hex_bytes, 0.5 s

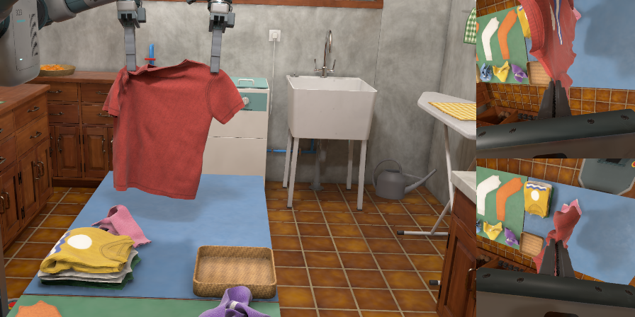R -284 215 1505, 7 96 -25, -7 26 96, 5. L -58 215 1524, -4 95 -32, -8 31 95, 3. Base. Camera 1476, 1 30 95, 100 -3 0

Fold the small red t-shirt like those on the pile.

7FC80F814866820871F367E87A98237CD823874FFF800800800
